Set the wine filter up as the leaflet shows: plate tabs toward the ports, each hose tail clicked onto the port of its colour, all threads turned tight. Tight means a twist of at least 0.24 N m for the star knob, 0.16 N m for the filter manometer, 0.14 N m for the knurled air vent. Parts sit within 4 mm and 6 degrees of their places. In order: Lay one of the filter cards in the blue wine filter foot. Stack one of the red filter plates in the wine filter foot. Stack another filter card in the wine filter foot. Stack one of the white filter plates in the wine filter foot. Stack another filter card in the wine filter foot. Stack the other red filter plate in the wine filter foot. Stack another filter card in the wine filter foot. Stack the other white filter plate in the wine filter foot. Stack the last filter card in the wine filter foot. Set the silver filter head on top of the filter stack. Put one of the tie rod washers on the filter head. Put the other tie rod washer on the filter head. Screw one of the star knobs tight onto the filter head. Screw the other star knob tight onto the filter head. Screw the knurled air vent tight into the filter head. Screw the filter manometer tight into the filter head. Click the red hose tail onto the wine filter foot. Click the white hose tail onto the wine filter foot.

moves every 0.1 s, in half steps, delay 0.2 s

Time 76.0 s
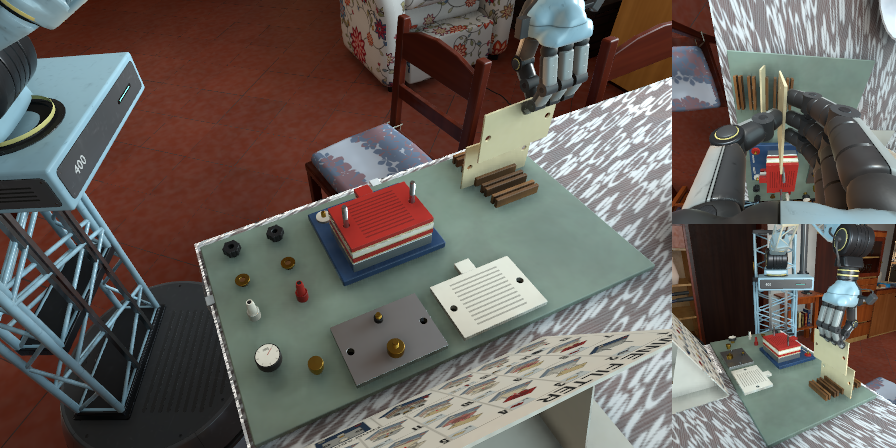C546 R580615435507599492538490408000t500488675i530509678m500509677r470510677e472508417

R426508481465496479500e436430565
R427508483466498481500e441446569
R427510483467500483500e444460577
R429514482467500483500e446474589
R430512485465500484500e449484595
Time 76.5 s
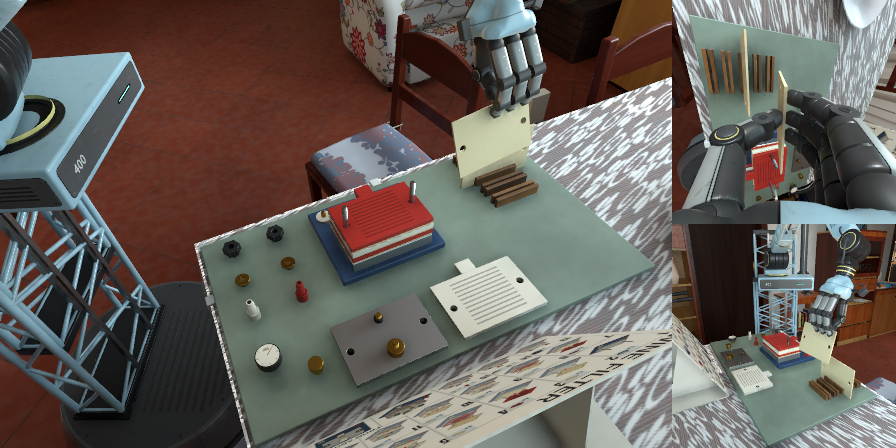C546 R563615430523591465536459416000t500488675i530509678m500509677r470510677e456489432

R431512483465500484500
R434512484465502484500
R431514483465502484500
R429512484463504485500
R426512481463504485500e458538605
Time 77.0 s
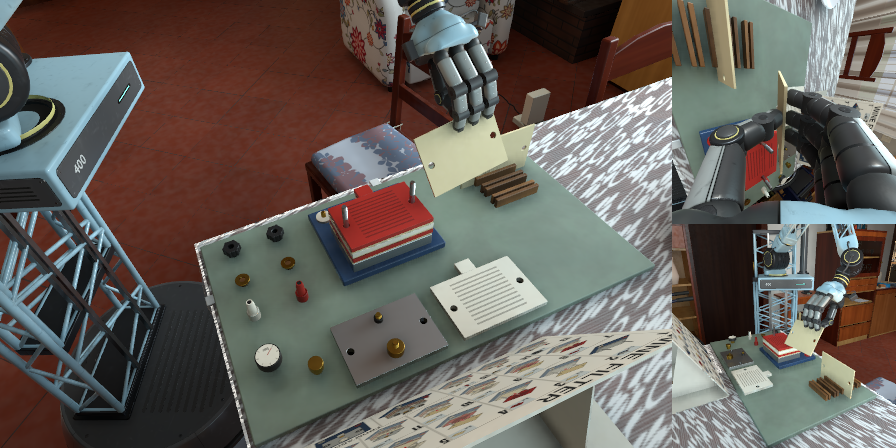C546 R546618425535574443528433431000t500488675i530509678m500509677r470510677e443485454

R424514482461506484500e462550604
R415518477456506484500e463568614
R403522475449508483500e460592627
R400524474446508482500e464612625
R410526475447508484500
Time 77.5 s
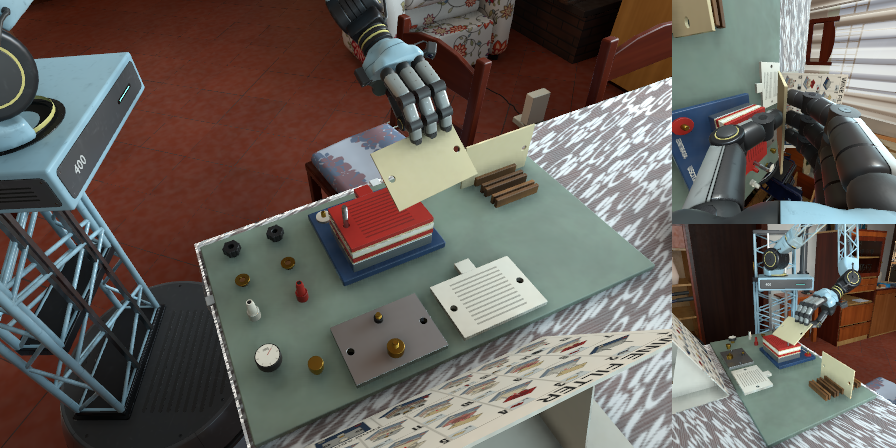C546 R527622419540547422516412455000t500488675i530509678m500509677r470510677e433494480

R431530478454508487500
R459536489462508492500
R481534494475506495500
R495520498
R498506496495502498500
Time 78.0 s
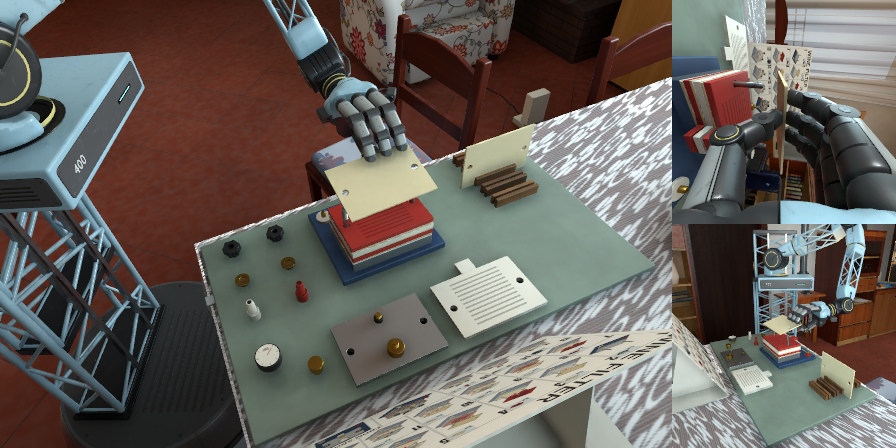C546 R509628415538510408504401490000t500488675i530509678m500509677r470510677e427521504

hold
hold
hold
hold
R500512500503500501500
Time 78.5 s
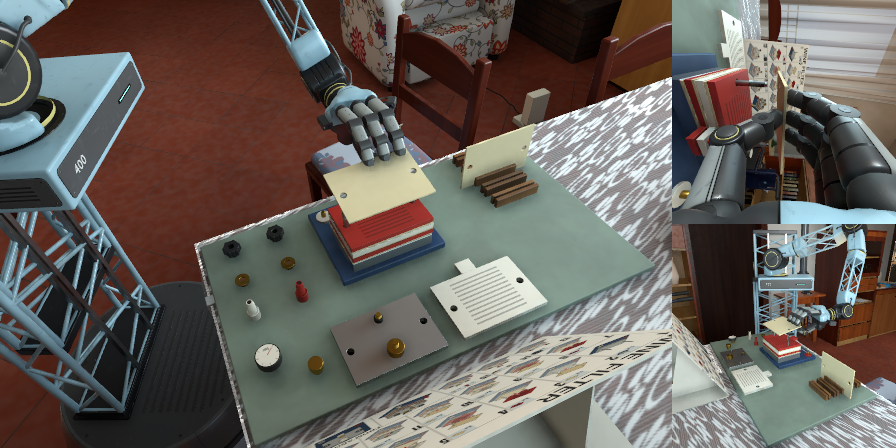C546 R509630414537507407502400494000t500488675i530509678m500509677r470510677e428528507

R502524499
R502530499
R500528500
R498524501503500501500
R500524500505500502500
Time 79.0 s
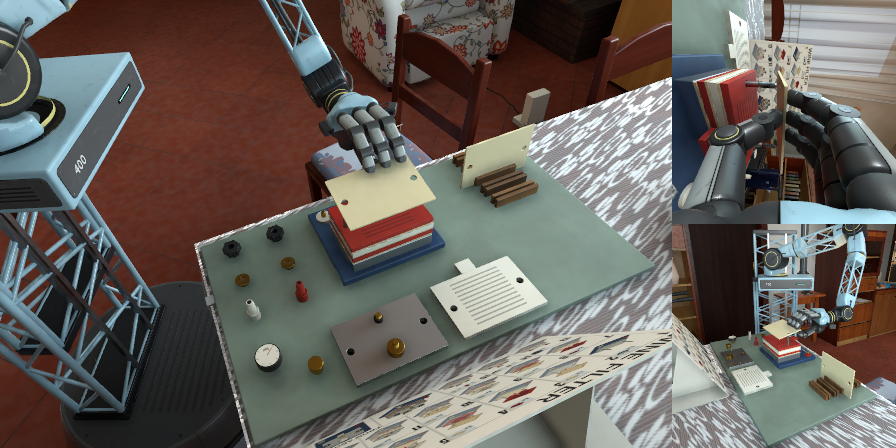C546 R509634414537508407503400493000t500488675i530509678m500509677r470510677e429531507

R502522499510500502500
R500520500511498504500
R500510500509498505500
R500504500
R500500500
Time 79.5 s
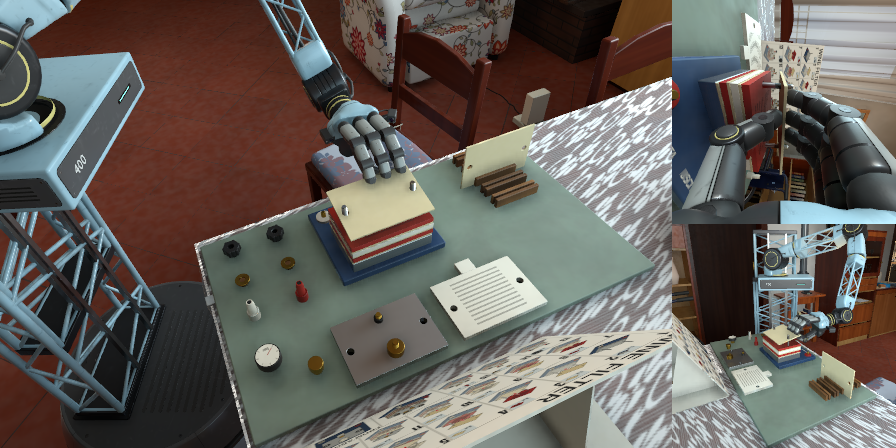C546 R509640414537514408505401487000t500488675i530509678m500509677r470509677e430532506

hold
hold
Rt500508496i500495498m500495498r500496498
Rt500499500i500499500m500499500r500499500
Ri500501500m500501500r500501500
R499500503
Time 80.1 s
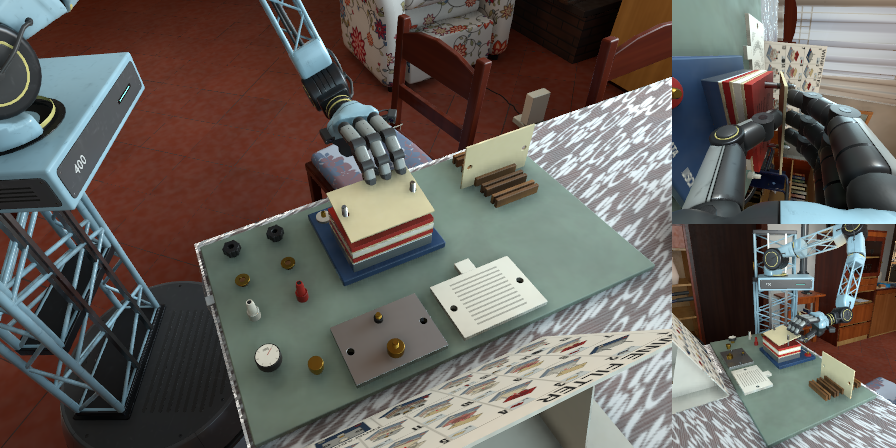C546 R509640414537515409505401486000t500487675i530510678m500509677r470509677e431531506

R494498514t500500499i500501500m500501500r500502500e496492500
R486490531t500499500i500501500m500501500e487484502
R483466542t500495500i500506500m500506500r500505500e476462501
R486440536502502499500t500490500i500510500m500510500r500509500e467440496
R511426499513502505500t500488501i500513500m500513501r500512501e463426489
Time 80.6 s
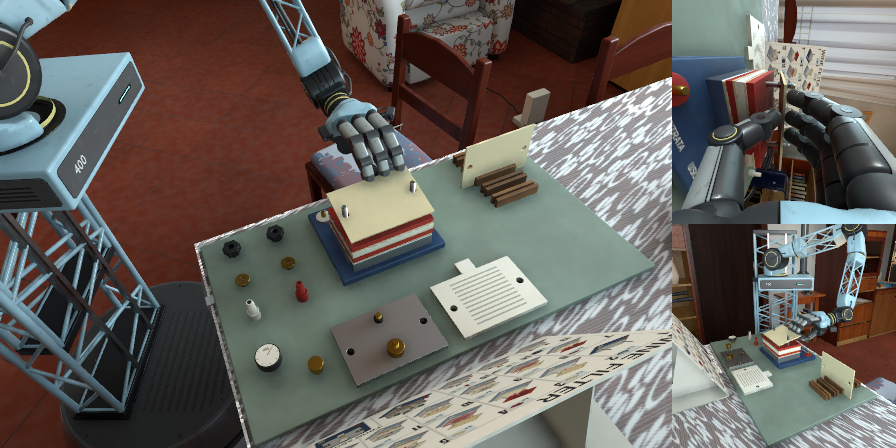C546 R508639417538515409506401486003t500485675i530511678m500511678r470511677e429530506

R539428456525500510500t500487501i500513500m500513501r500513501e482412464
R562446422534500514500t500487501i500512500m500512500r500513501
R572466406539500516500t500487500i500512500m500512500r500513500
R573478404542500517500t500487500i500512500m500512500r500513500
R569480410541500515500t500487500i500512500m500512500r500512500e550420388
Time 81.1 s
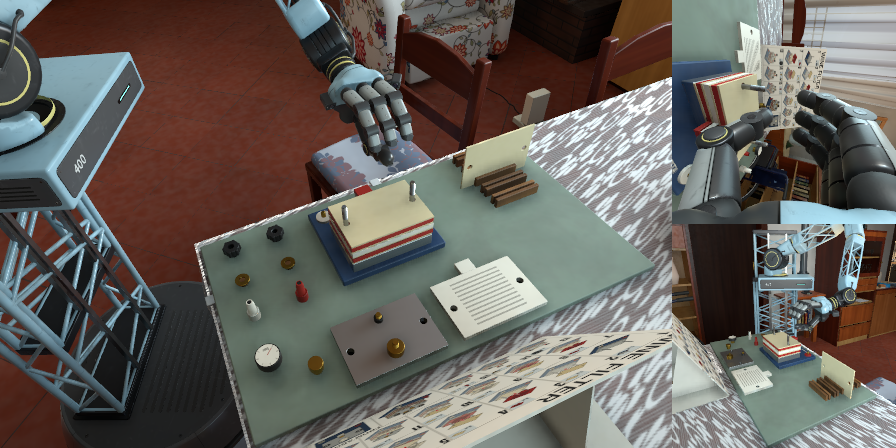C546 R513624414536530412511405472033t500471676i530527678m500527679r470526678e425510499

R564480417538500514500t500487500i500512500m500512500r500512500e540442404
R561482425534498514500t500487500i500512500m500512500r500512500e535456413
R557484430533498513500t500487500i500512500m500512500r500512500e536456402
R550486430530498512500t500488500i500512500m500512500r500512500e538458392
R545492438529500510500t500488500i500512500m500512500r500512500e537464390
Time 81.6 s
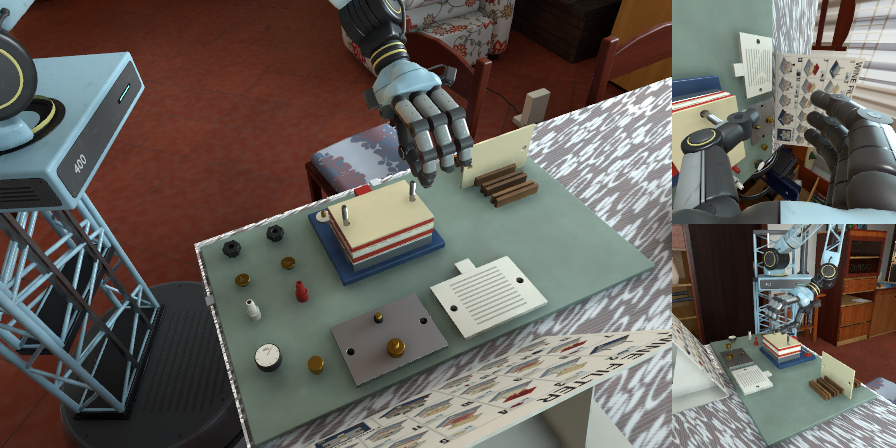C546 R530620393529562427523421443068t500453676i530545678m500544678r470544678e438492472

R540496447527500509500t500488500i500512500m500512500r500512500e534470392
R540498449527500509500t500487500i500512500m500512500r500512500e531476391
R536506451528498511500t500487500i500512500m500512500r500512500e533484390
R531522458530498512500t500486499i500512499m500512499r500512499e535494391
R525534465530500512500t500487499i500511499m500512499r500511499e536504393
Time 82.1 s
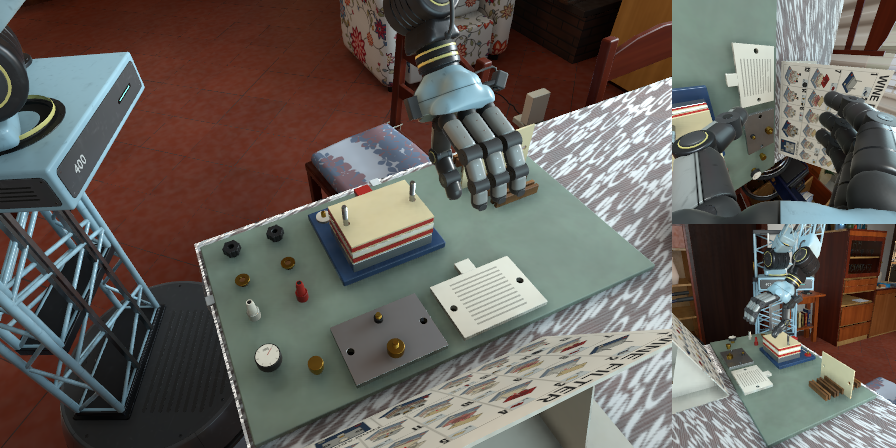C546 R541619378523579443529439426103t500436676i530562679m500562679r470562679e447485446

R522538469530500512500t500488500i500511500m500512500r500511500e535512395
R521550470532500511500t500493500i500509500m500509500r500509500e539522398
R514580478538500514500t500495500e551544399
R506608486544500516500t500497500e559566399
R504614494544500516500e556572396
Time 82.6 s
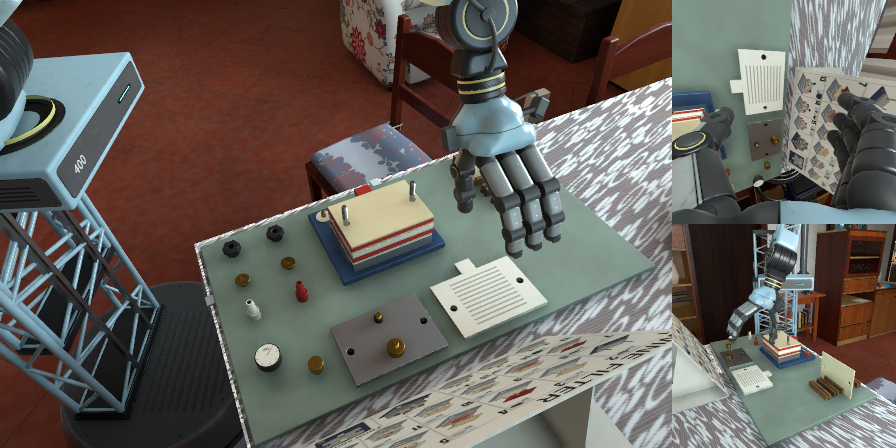C546 R548626369514593465535462414139t500418676i530580678m500581678r470580678e456487421

R500596496538500513500
R497570499527500509500
R496548500518500505500
R497524504510500502500
hold
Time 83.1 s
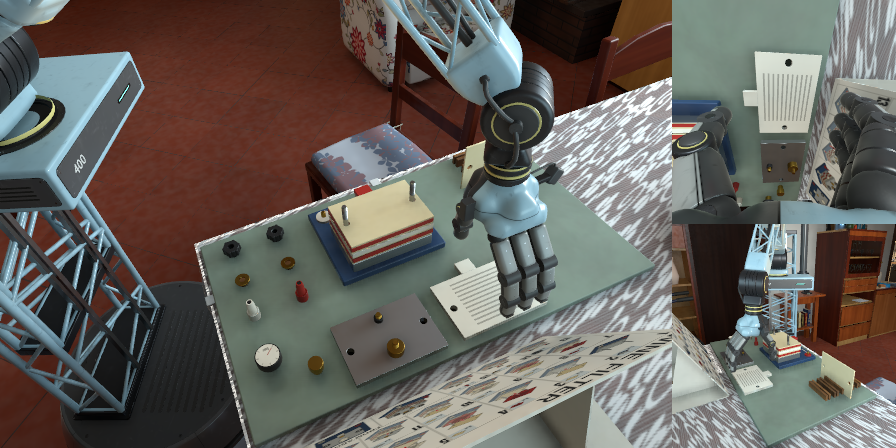C546 R549650367502600495537494407143t500415676i530582678m500582678r470582678e469502398

hold
hold
R500522500
R498544501
R498554501
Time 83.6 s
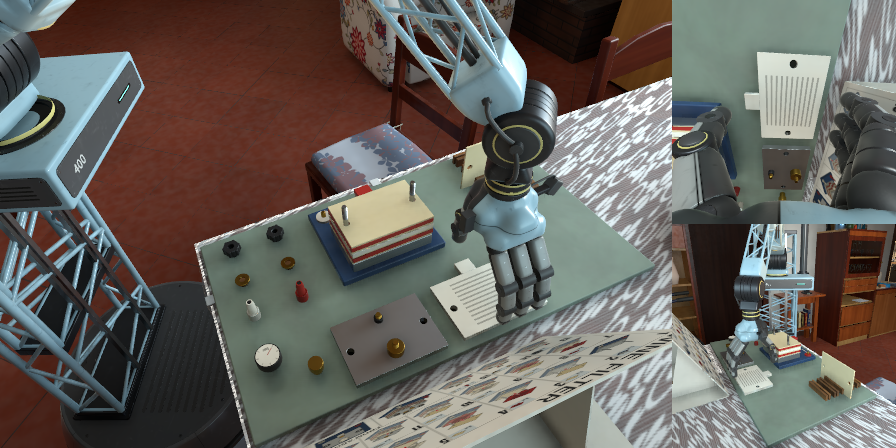C546 R549653367502600499537499407144t500415676i530582678m500582678r470582678e469504395

R500546500
R500534500500500500500
R498528501
R500516500
hold
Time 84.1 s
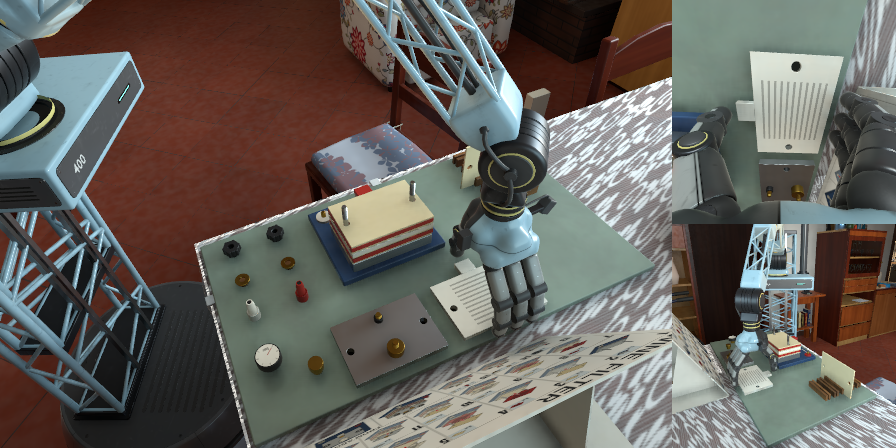C546 R549664367501600499537499407144t500415676i530582678m500582678r470582678e473511394

hold
Rt500501500
hold
Rt500504500i500496500m500497500r500496500
Rt500506500i500495500m500495500r500495500
Ri500495500r500495500
Ri500495500m500495500r500495500
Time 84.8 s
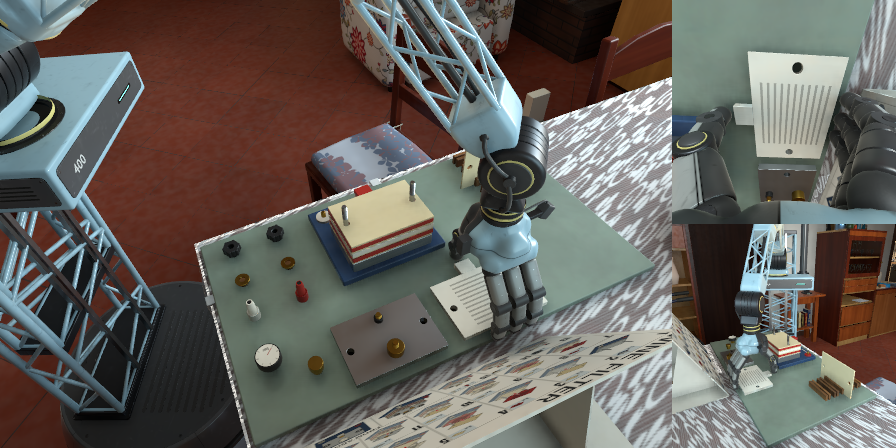C546 R549665368501600500537499407143t500415676i530581678m500582678r470581678e474513393

Rt500505501i500495500m500495500r500495500
Ri500499500r500499500
Rt500502501i500499500m500499500
Rt500513503i500493501m500494501r500493501
R498500501t500526504i500486502m500487502r500486502
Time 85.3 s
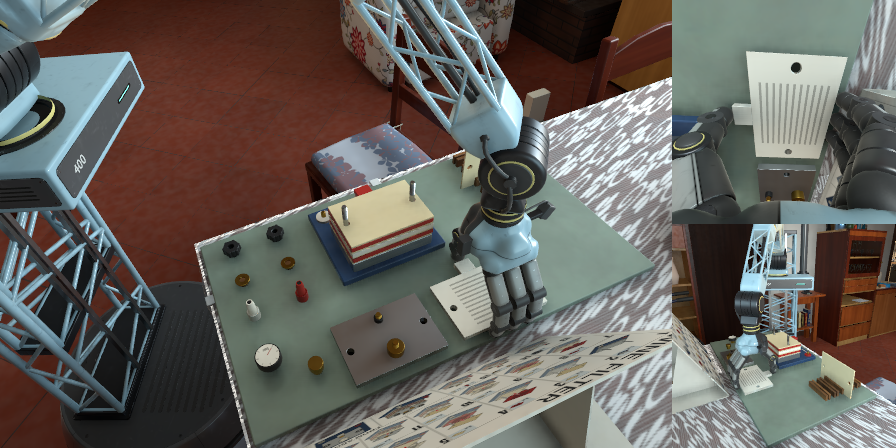C546 R549665367501600500537499407134t500419675i530576678m500576678r470576678e474513393

Rt500535504i500481503m500481503r500481503
Rt500532503m500482503
Ri500481502m500482502r500481502
Rt500529502i500482502r500482502
Rt500528502m500483502
Rt500527502i500483502r500483502
Rt500526502m500484502r500484502
R499500503t500525503i500484502m500485502
R499496503t500524503r500485502
R499490503t500523503i500485502m500486502
R499484503t500522503i500486502
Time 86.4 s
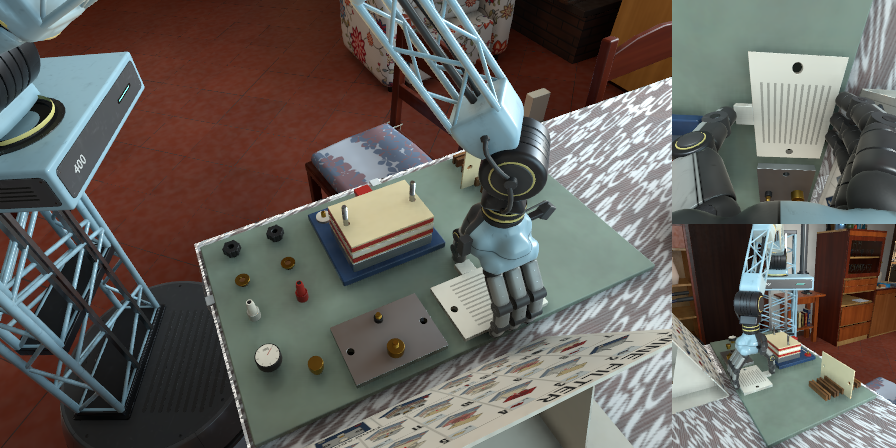C546 R549665367501600500538500407130t500422676i530575678m500575678r470575678e474513393

R500480500t500520502i500488501m500489501r500488501
R500478500t500519502i500489501r500489501
R500480500m500490501
Rt500518503i500491502m500492502r500491502
Rt500517502i500492501m500493501r500492501
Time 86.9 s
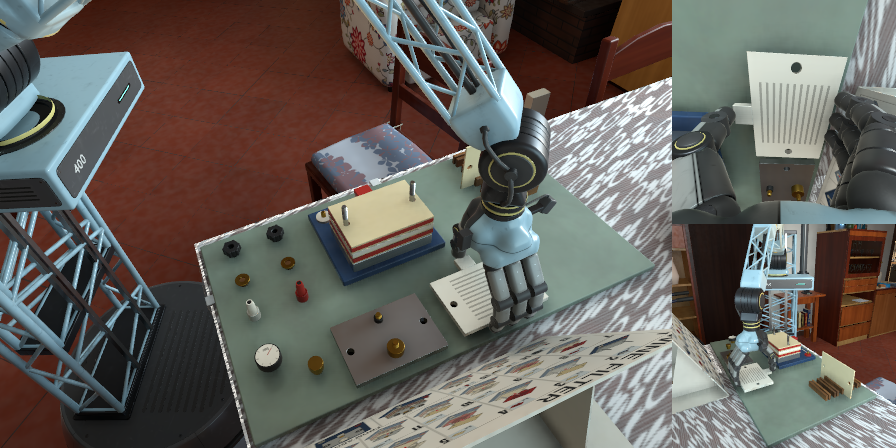C546 R549662368501600499537499407130t500420676i530574678m500574678r470574678e473510394

Rt500515502i500493501r500493501
Rt500516503
R500494500t500515502m500493501
R498476501
R495452503
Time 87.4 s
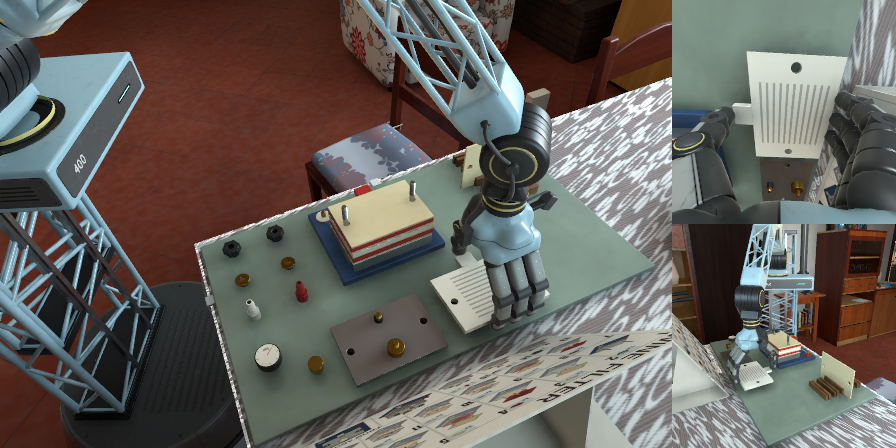C546 R549661368501600499537499407131t500420676i530574678m500574678r470574678e472509394

R487426509t500514502i500493501m500494501r500493501
R478412513t500514503
R462412523
R451418531
R439430539
